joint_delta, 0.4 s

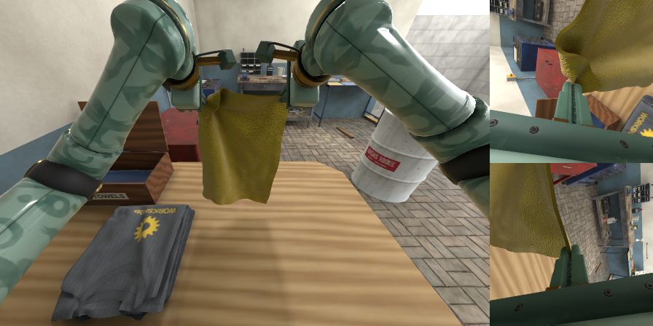R joints 100 27 -59 105 89 -117 11, 583 -100 1289, 82 11 -56, 57 -1 82, 3. L joints 88 17 -43 104 89 -144 16, 585 114 1282, 82 1 -58, -58 0 -82, 2. Torso joints 344. Base. Head 0 36. Camera 152 0 1396, 81 0 -59, 0 -100 0

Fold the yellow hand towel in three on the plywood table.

R500500500500500500499497 L500500500500500500500499
